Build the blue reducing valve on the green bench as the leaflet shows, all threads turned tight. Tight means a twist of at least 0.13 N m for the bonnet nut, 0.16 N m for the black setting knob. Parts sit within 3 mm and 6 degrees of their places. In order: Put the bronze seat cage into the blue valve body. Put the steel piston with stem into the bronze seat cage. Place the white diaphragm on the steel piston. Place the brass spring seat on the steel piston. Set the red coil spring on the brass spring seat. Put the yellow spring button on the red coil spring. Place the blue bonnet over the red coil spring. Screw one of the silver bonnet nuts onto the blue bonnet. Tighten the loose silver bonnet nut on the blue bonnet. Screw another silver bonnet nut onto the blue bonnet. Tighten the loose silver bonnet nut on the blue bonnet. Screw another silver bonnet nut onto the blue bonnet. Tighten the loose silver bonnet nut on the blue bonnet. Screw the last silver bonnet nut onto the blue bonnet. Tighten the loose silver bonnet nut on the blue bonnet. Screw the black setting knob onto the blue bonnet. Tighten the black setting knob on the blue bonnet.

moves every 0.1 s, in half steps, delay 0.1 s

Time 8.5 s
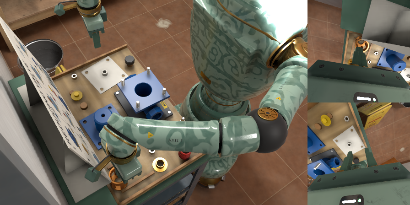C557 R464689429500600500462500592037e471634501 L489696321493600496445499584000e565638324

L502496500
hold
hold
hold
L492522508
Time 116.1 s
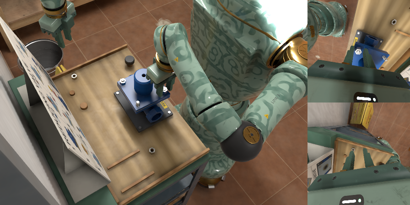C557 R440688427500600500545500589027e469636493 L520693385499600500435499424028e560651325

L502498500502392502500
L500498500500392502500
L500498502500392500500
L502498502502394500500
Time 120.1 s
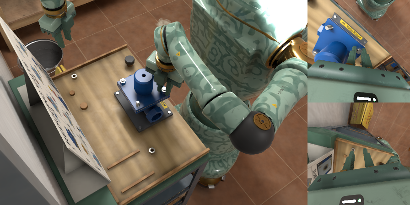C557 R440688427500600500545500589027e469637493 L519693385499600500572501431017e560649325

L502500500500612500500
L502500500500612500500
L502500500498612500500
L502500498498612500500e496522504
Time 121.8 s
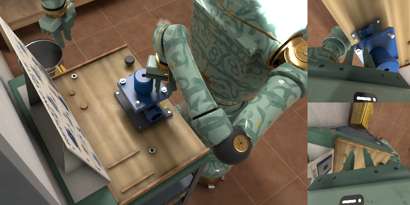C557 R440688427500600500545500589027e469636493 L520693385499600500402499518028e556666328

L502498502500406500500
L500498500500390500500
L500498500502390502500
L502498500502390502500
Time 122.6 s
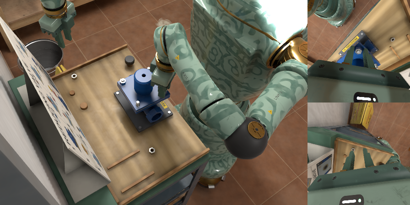C557 R440688427500600500545500589027e469637493 L520693385499600500477500403028e561646325

L502498502500392502500
L502498500502392500500
L500498500502392500500
L500498500500390500500
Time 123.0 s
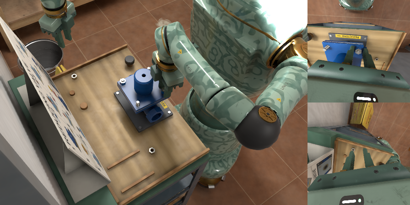C557 R440688427500600500545500589027e469637493 L520693385499600500566501424028e563635326

L502498502500392500500
L502498502502390502500
L502498500502390502500
L502498500500392500500
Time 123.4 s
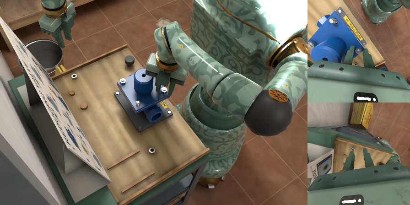C557 R440688427500600500545500589027e469637493 L520693385498600500599502488028e566625330

L502498502500392498500
L500498502502392500500
L500498500502390500500
L502498500500390500500
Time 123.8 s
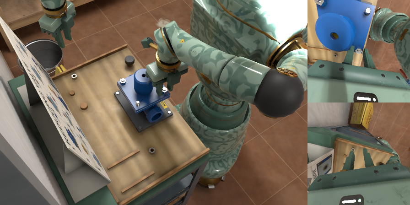C557 R440688427500600500545500589027e469637493 L519693385499600500568501574028e568615335

L502498502500390500500
L502500502500390500500e507470524
L502500500502392500500e504490506
L502498500502392500500e500502498
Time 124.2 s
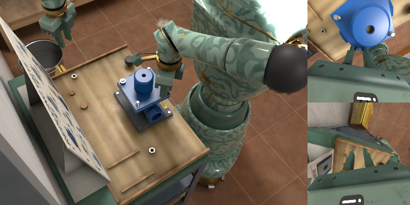C557 R440688427500600500545500589027e469636493 L520693385499600500500500600028e570608341

L500498500500398500473e500500500
L500500500500436500500
hold
L502498500500498500500
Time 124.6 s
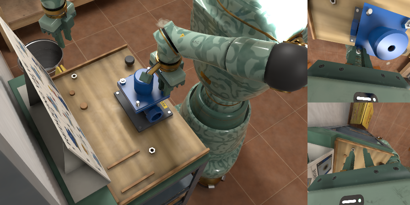C557 R440688427500600500545500589027e469637493 L519693385499600500444499583017e570608341

L502498500500508500500
L502498500500548500500
L502500500500590500500
L502500500500606500500
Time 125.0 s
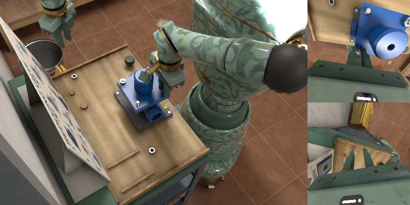C557 R440688427500600500545500589027e469637493 L519693385499600500467500594017e569613337

L502500500500610500500
L502500500500610500500
L502500500500610500500
L502500500500612500500
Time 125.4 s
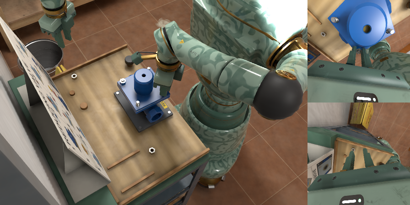C557 R440688427500600500545500589027e469637493 L520693385499600500548500588017e566624330

L502500500500612500500
L502500500498610500500
L502500500498610500500
L502500500500610500500
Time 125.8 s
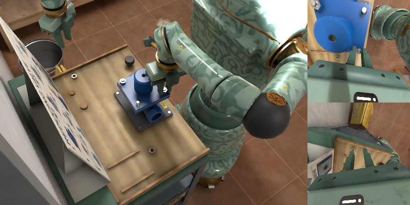C557 R440688427500600500545500589027e469637493 L520693385499600500598501521017e563634327

L502500500500610500500
L502500500500610500500
L502500500498610500500
L502500500498612500500
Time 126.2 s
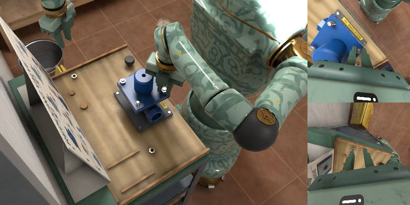C557 R440688427500600500545500589027e469637493 L519693385499600500581501441017e561644325

L502500500498610500500
L502502500498610500500
L502502498498610500500e488550506
L502502498498610498500
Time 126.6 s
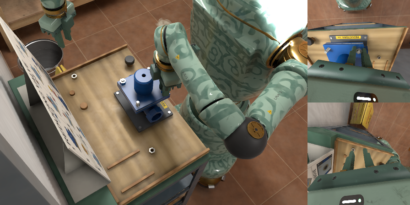C557 R440688427500600500545500589027e469636493 L519693385499600500509500400017e559655325

L502502498498610498500
L502502498500612500500e496520504
L502502498500610500500e502500498
L502502498498610500500e500496500
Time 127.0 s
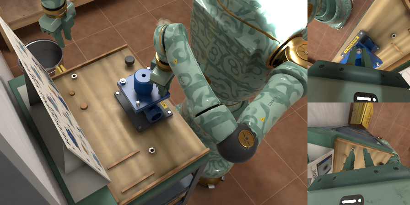C557 R440688427500600500545500589027e469637493 L520693385499600501423499436017e558660326

L502502498498610500500
L502502498496610500500
L500502498496604500511
L500502498498564500500
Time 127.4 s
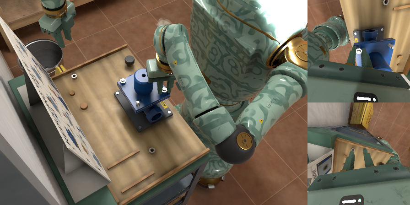C557 R440688427500600500545500589027e469637493 L520693385499600500401499513020e557665327

hold
L502500502500502500500
hold
hold
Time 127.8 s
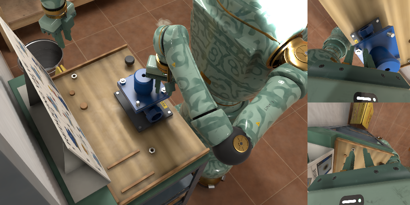C557 R440688427500600500545500589027e469637493 L520694385499600500402499522028e556666328

hold
L500498500500450500500
L502498500500402500500
L502498500502384500500e510458490
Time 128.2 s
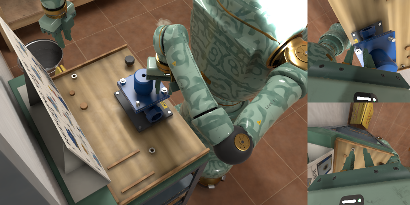C557 R440688427500600500545500589027e469637493 L520694385499600500403499474028e557661327

L502498500502384500500
L502498500502384500500
L502498500500386502500
L502498500500384502500
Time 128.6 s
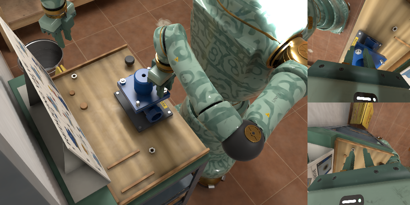C557 R440688427500600500545500589027e469637493 L520694385499600500459499409028e560651325

L500498502502384502500
L500498502502384500500
L502498500502386500500e512458502
L502498500500386502500
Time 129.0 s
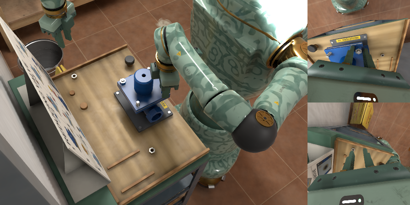C557 R440688427500600500545500589027e469636493 L520694385499600500536501407028e562640325

L502498500500384500500
L502498502502384500500
L500498502502384500500
L502498500500386500500
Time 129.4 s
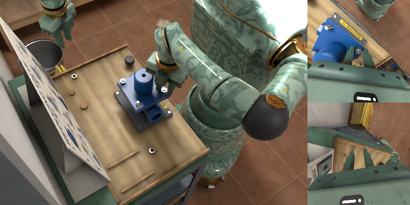C557 R440688427500600500545500589027e469636493 L519694385499600500595501469028e565629328

L502498500500386500500
L502498502502384500500
L502498502502384500500
L502498500500384500500
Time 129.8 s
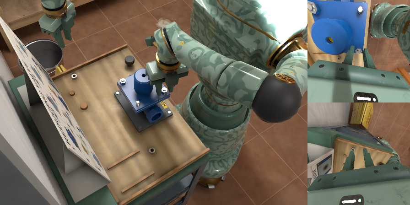C557 R440688427500600500545500589027e469636493 L520694385499600500584501554028e567618333

L500498500500384500500e511446540
L500498502500384500500
L502498502500386500500e507472522
L502498500502386502500e502496504
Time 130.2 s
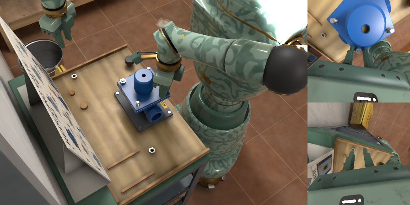C557 R440688427500600500545500589027e469637493 L520694385499600500499500600028e569609341

L502500498502394502473e502502496
L500500500500434500500
L500498502e498504498
L500498500500496500500
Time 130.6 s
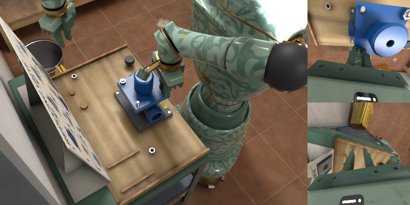C557 R440688427500600500545500589027e469637493 L520694385499600500460500592017e569609341

L500498500500508500500
L500498500500548500500
L500498498500588500500
L500500500500606500500
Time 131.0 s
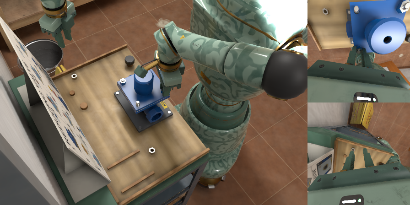C557 R440688427500600500545500589027e469637493 L520694385499600500493500600017e568614336

L500500500500608500500
L500500500500610500500
L500500500500610500500
L500500500500606500500
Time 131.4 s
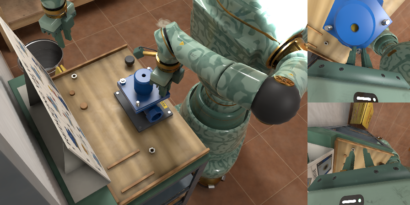C557 R440688427500600500545500589027e469637493 L520694385499600500576501564017e566625330

L500500500500606500500
L500500502500608500500
L500500502500608500500
L502500502500608500500
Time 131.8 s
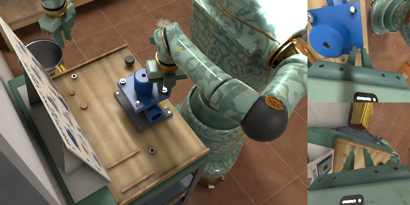C557 R440688427500600500545500589027e469637493 L519694385499600500600501498017e563635326

L502500502498608500500
L502500502498608500500
L502500502500608500500
L502500500500610500500
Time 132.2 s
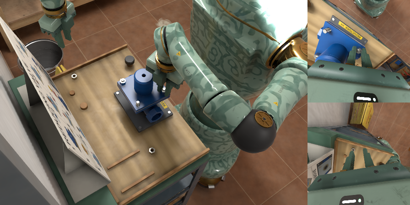C557 R440688427500600500545500589027e469637493 L519694385499600500558501419017e561645325

L502500500500610500500
L504500500498608500500
L504500500498608500500
L504500500498610498500
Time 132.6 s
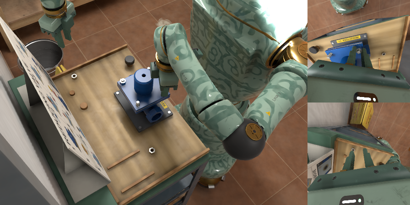C557 R440689427500600500545500589027e469637493 L519694385499600500489500401017e559655325

L502502498498608498500
L502502498500610500500e496526504
L500502498500602500500e500508500
L500500498498564500500
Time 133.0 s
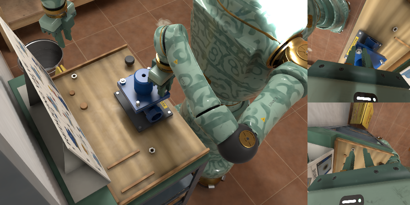C557 R440688427500600500545500589027e469637493 L520694385499600501421500439019e558660326

L500500498498522500500
hold
L500500500
L500500500500498500510
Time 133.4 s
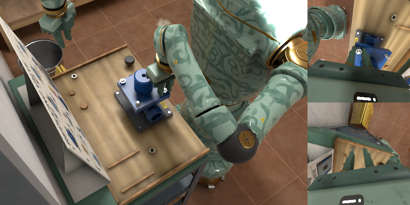C557 R440688427500600500545500589027e469637493 L520694385499600500415499448018e558660326

L500500500500498500509
hold
hold
L502494500
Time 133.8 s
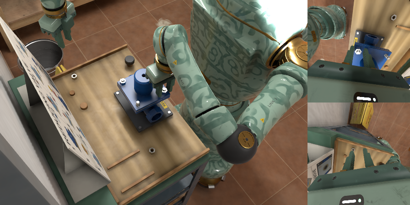C557 R440688427500600500545500589027e469637493 L519694385499600500415499447027e558660326

L502470498500498500500
L500448494500492500500
L496456480500474500500
L493480460500454500500
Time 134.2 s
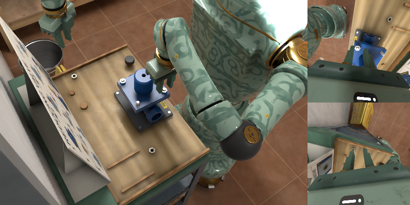C557 R440688427500600500545500589027e469637493 L519686382499600500423499436027e559652325

L487512442500436500500
L486536432500424500500
L486546428500420500500
L486548428500420502500
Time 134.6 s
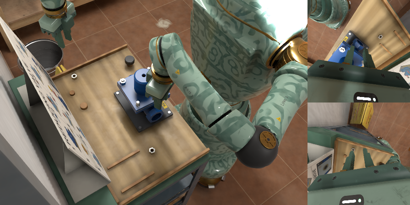C557 R440688427500600500545500589027e469637493 L516692369499600500463500407027e567653319

L486550428500420502500
L486548430500422500500
L486546434500428500500
L489544442498438500500
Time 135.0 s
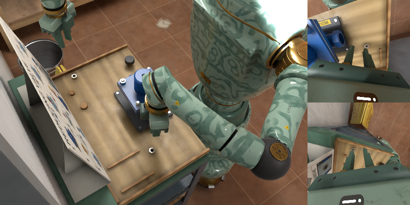C557 R440688427500600500545500589027e469637493 L512703353499600501522501402027e574658315

L493538462498458500500
L496532480500476502500
L500518494
hold
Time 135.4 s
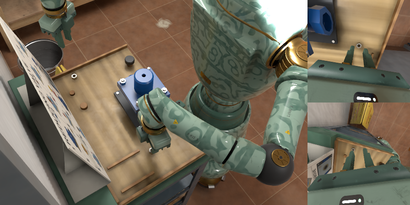C557 R440688427500600500545500589027e469637493 L510710347499600500543501410027e576661314

L502500500
hold
L500498502500494500500
L500498502500466500500
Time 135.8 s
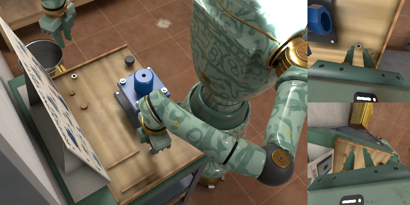C557 R440688427500600500545500589027e469637493 L510710347499600500548501412027e576661314

L502498502500434500500
L502498502500410500500
L502500502500400500500
L502500502500404500500
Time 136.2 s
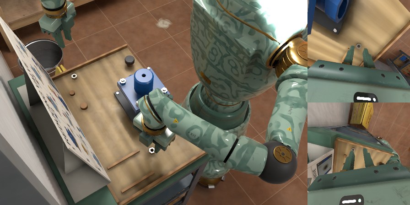C557 R440688427500600500545500589027e469637493 L511710347499600500592501461027e576656314

L502502502500420500500
L502518502500454500500
L502534500500486500500
L502538500
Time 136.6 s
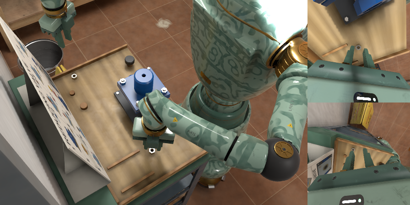C557 R440688427500600500545500589027e469637493 L511714347500600500599500490027e576655314

L502530500
L502518502
L500508500500500500473
hold
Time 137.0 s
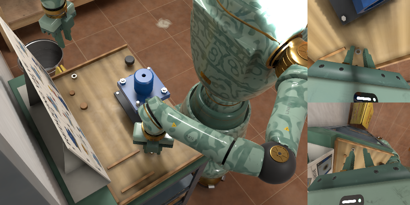C557 R440688427500600500545500589027e469637493 L511719347500600500599500490016e576658314

hold
hold
L500494502
L500466502500494502500
L498434506500482502500
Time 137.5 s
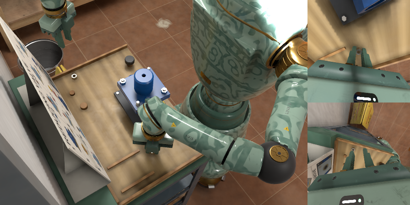C557 R440689427500600500545500589027e469637493 L511716348499600500600501492017e576656314

L492418516500458500500
L485418526500430498500
L481430530500412500500
L481444534500402500500
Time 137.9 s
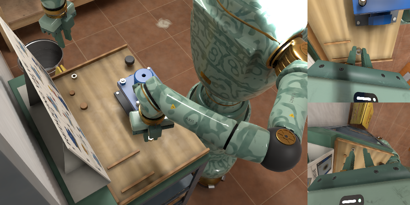C557 R440688427500600500545500589027e469637493 L507698353499600500588501548017e573642318

L481458536502398500500
L481464536502396500500
L481470534500398500500
L481474534500398500500
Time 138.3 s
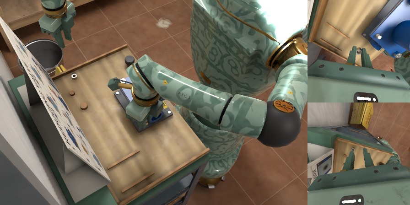C557 R440688427500600500545500589027e469637493 L504691360500600500537500593017e568629326

L479474536500396502500
L481474536500396502500
L481476534500402500500e483462544
L483482530500408500500e481482532
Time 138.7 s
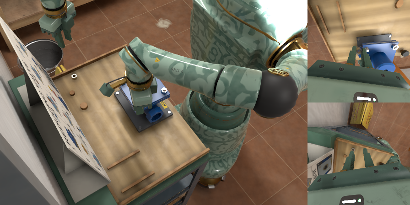C557 R440688427500600500545500589027e469637493 L499686368500600500453500588017e564618336

L487498522500432500500e484502514
L492510514500456502500e490506506
L498508508500480502500
L502502502
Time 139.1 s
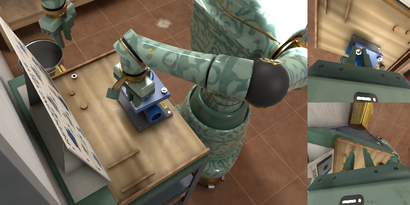C557 R440689427500600500545500589027e469637493 L497687371499600500430500572017e561618339

hold
hold
L510504510502500500500
L516510518
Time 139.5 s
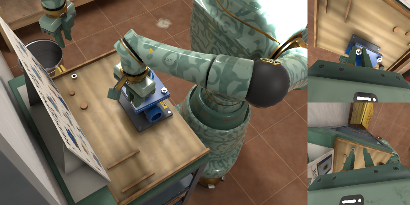C557 R440688427500600500545500589027e469637493 L498687372499600500430499571017e562618338

L512510512500500498500
L506508504
L502508502
L500510500
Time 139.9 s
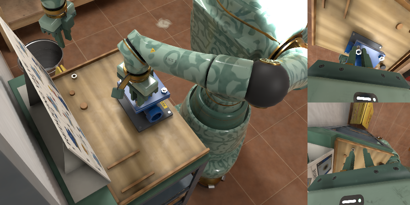C557 R440688427500600500545500589027e469637493 L499690373500600500430500571017e561619338

L502514500
L502518502500508500500
L502512502500548500500
L502504502500590500500
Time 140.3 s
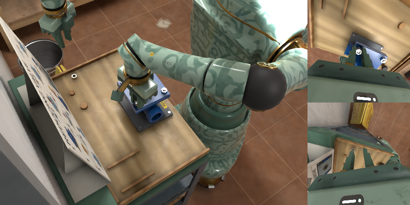C557 R440688427500600500545500589027e469637493 L499693373500600500450500587017e561622337

L502502502502608500500
L502502502502614500500
L502502500500614500500
L500502500500614500500
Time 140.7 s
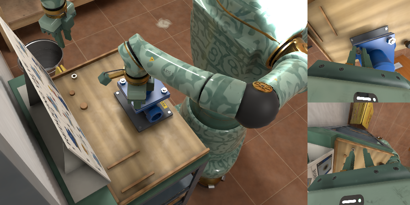C557 R440688427500600500545500589027e469637493 L499693374500600500533500595017e559631332

L500502500502614500500
L500502498502614500500
L500502498500612500500
L500502498500612500500
